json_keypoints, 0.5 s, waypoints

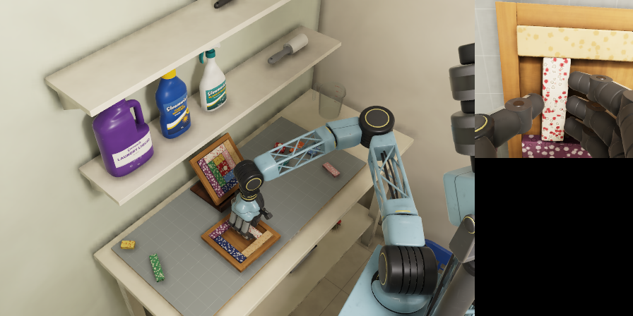R 619 -42 47, -1 0 -100, 20 98 0, 23, tips 0 -23 175, 30 23 178, 0 24 178, -30 24 177. Base. Camera 25 853 1494, 41 -57 -71, -83 -56 -3
{"arm": {"points": [619.7, -41.6, 167.2, 614.7, -63.2, 47.3, 623.3, -20.5, 47.1], "thumb": [0.0, -23.3, 174.5], "index": [30.3, 23.4, 177.8], "middle": [0.0, 23.5, 177.6], "ring": [-30.3, 23.8, 177.2]}, "base": [0.0, 0.0, 0.000]}

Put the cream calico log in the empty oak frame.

{"arm": {"points": [618.6, -41.0, 168.1, 613.8, -63.7, 48.2, 622.8, -18.9, 48.0], "thumb": [0.0, -24.3, 174.5], "index": [30.3, 24.8, 177.9], "middle": [0.0, 24.8, 177.7], "ring": [-30.3, 25.6, 177.3]}, "base": [-0.1, 0.0, 0.000]}
